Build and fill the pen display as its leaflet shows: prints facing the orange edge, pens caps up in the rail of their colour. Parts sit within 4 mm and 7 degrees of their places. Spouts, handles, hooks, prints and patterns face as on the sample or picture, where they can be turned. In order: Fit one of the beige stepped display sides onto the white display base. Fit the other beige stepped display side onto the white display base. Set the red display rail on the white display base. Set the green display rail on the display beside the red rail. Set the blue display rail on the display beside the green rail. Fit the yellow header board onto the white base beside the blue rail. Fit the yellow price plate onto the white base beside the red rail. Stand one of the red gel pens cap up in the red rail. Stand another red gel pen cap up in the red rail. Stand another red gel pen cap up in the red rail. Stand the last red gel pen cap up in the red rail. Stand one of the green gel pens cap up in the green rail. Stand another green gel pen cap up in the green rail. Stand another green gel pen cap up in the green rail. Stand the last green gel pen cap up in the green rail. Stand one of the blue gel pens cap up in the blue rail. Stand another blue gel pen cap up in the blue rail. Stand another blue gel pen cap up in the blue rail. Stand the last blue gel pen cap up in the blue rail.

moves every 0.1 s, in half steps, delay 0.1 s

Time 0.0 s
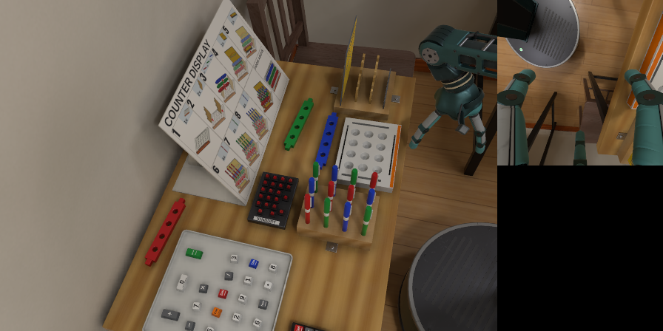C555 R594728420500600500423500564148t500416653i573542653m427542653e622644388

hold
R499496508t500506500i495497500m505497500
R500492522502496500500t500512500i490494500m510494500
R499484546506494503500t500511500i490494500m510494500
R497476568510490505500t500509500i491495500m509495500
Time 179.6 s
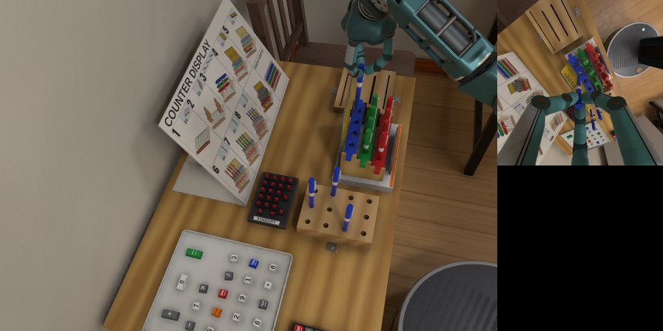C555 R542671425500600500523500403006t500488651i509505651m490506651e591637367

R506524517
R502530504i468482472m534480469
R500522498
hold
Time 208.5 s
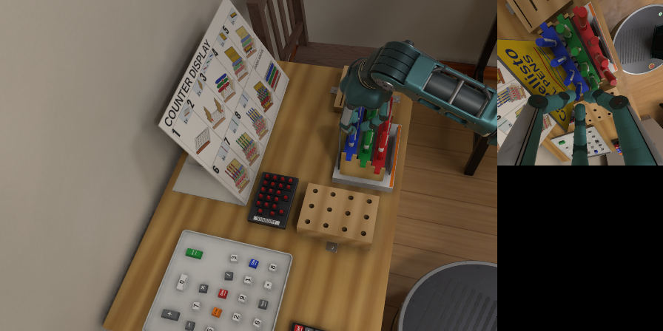C555 R537692403493600502524504403017t500482653i513508652m485508653e602645351

R530458443
R540454426
R543454418
R540458424
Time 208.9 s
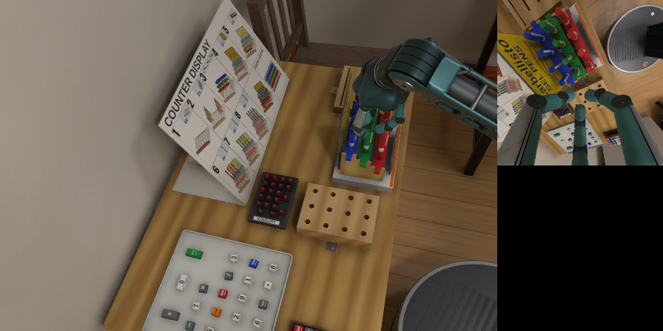C555 R542685393493600503524504403019t500482652i515509652m485509653e607646346

R532468441
R522478460
R510490481
hold
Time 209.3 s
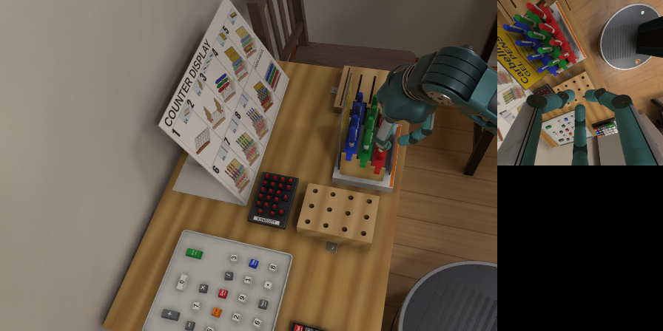C555 R550677379493600503524504403019t500482652i515509652m485509653e615647342

hold
hold
hold
R497506510498502500500
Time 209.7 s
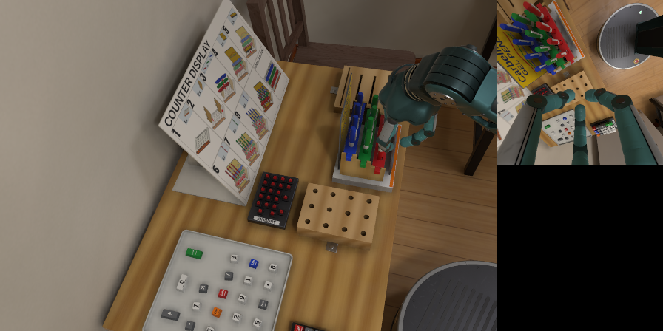C555 R550677379494600502524504403019t500482652i515509652m485509653e614647342

R493516523498504498500
R487528543498508496500
R484536559498510496500
R480544570498512496500
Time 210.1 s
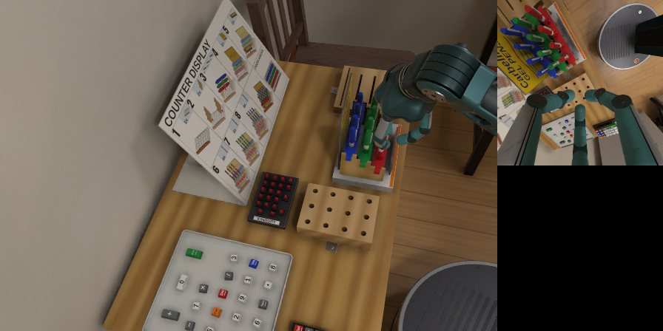C555 R548680384495600501521502402019t500482652i515509652m484509653e612647343

R480548574499512494500
R483546563499510494500
R489540545500508496500
R495536524
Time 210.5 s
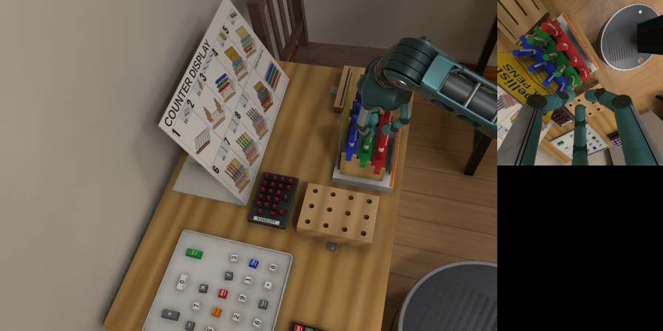C555 R545691399500600499512499401019t500482652i515509652m485509653e603645350

R499530510
R500528500
R500524498
R500514498
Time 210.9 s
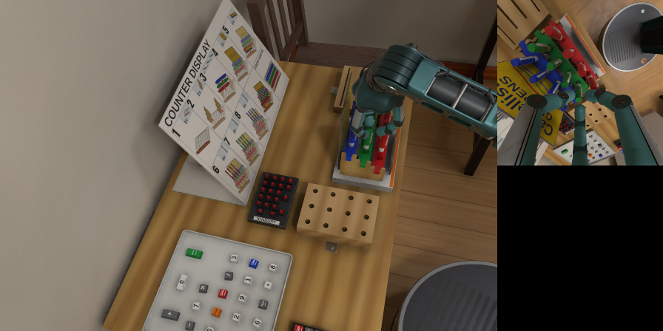C555 R544697401500600500511500401019t500482652i515509652m484509653e603645350

R500506500i501501501
hold
hold
hold
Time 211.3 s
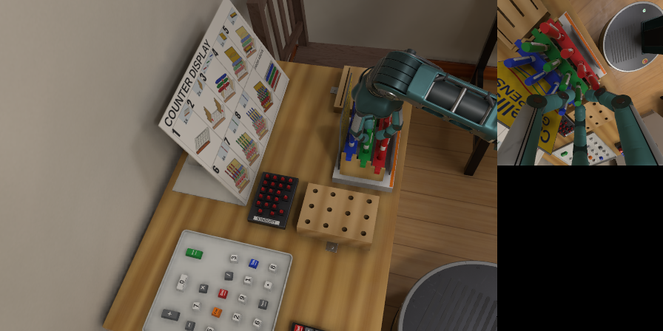C555 R544698401500600500511500401020t500482652i516509652m485509653e603645350

Rt500501500i499500500m501499500
Rt500505500i496497500m505497500
hold
Rt500505500i495497500m505497500
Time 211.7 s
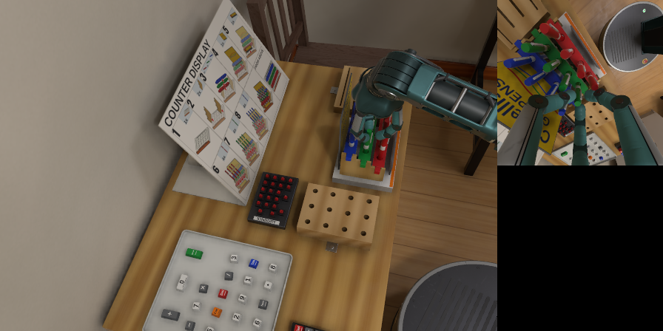C555 R544698401500600500511500401015t500484653i514508653m487508653e603645350

Rt500502499i497498498m503498498
Rt500507496i492495495m509495494
R500498502500498500500t500511493i487493491m515491490
R500492502500494500500t500511494i489494493m514492491
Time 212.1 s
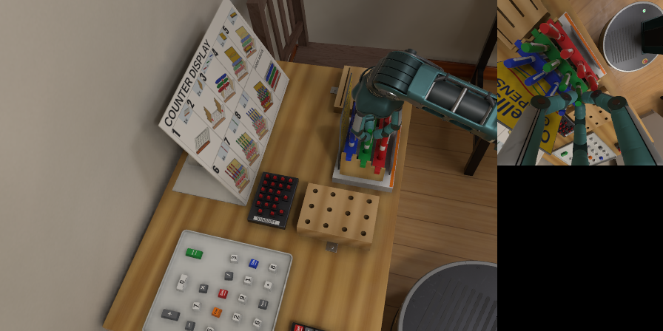C555 R544698401500600500511500401009t500486652i510506651m489507652e603645350

R500492502500484500500t500509496i491495495m513493493
R500494502500478500500t500509496
R500502502500484500500
R500506500
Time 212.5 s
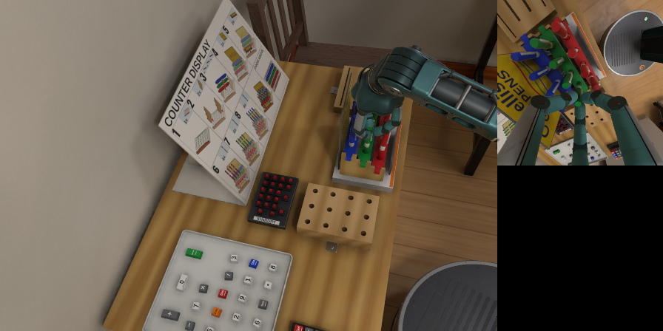C555 R544697401500600500522500403008t500487652i509505651m489506652e604645350

R500506500
hold
hold
hold
Rt500505498i496498498m506496497
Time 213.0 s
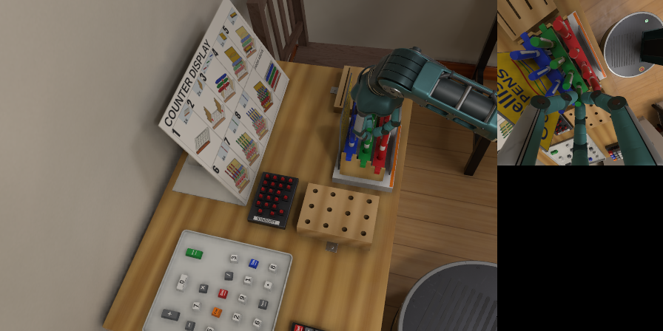C555 R544698402500600500523500403008t500487652i509505651m489506652e604645350

Rt500501500i499500500m501500500
R500498500t500499500i501500500m499500500
Rt500498500i501501500m499501500
Rt500498499i502501499m499501499
R500498500t500498499m498501499
R500486500
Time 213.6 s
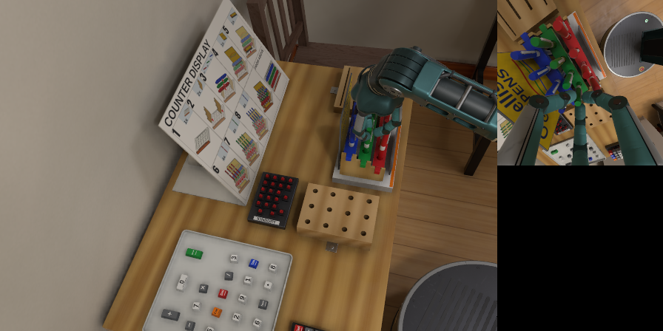C555 R544698402500600500523500403013t500484652i511506651m487508652e604645350

R500472498t500499500i502501501m498501500
R501460490t500499501i503502502
R506454479m499501501
R513452455i503501501
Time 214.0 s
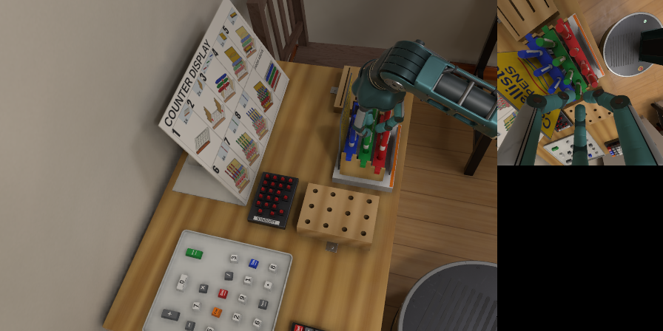C555 R544693401500600500523500403017t500482652i513508651m485509652e604645350

R517452431
R519452420
R520454422
R515464439
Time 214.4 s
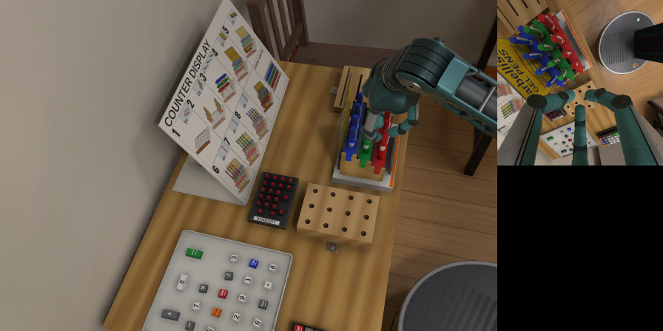C555 R547683389500600501523501403020t500482652i515509652m484509653e608646345

R510476461498500500500
R504490480
hold
R500500500
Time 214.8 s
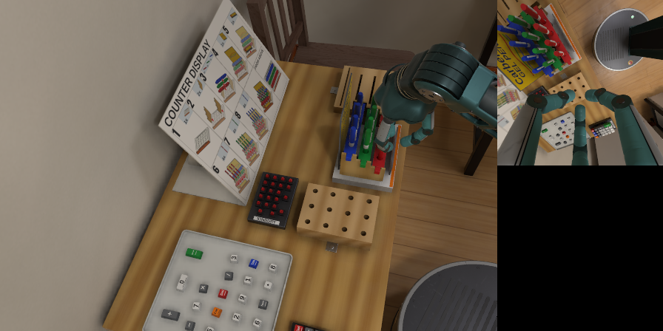C555 R549677379500600500523500403020t500482652i516509652m484509653e611647343

hold
hold
R499504514t500502499i498499499m503498499
R499510530500502498500t500506497i493496496m508495496
R498520554498504496500t500502499i498499499m503498498
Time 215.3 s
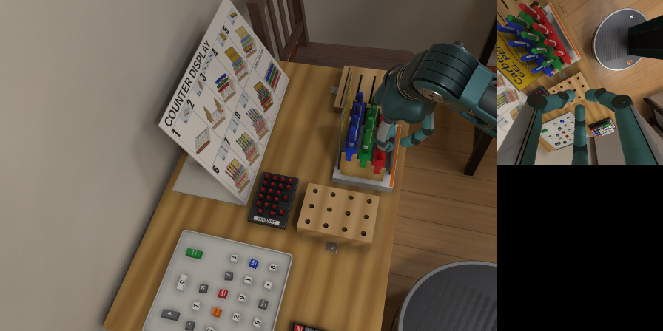C555 R549678381500600500523500403017t500483652i515508652m486508652e610647344

R498528572498506496500t500505498i494496497m507496496
R497532588498508496500t500508497i490494495m510494495
R496534594499508494500t500509496i489493494m511494494
R498534598499508494500t500494503i506504504m493504504
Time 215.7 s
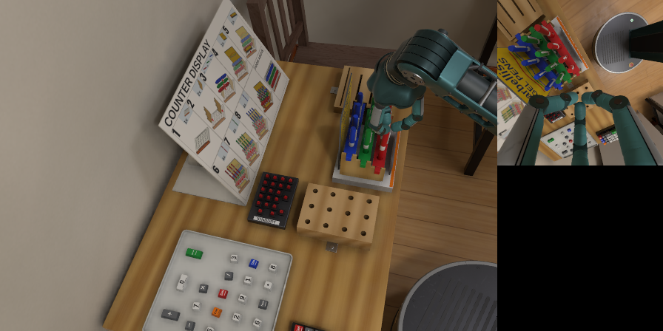C555 R549683394503600498519498402002t500489649i508505648m493504648e606646348

R498534594499508494500
R497532582500506496500
R497528564500504496500m496502502
R498530536
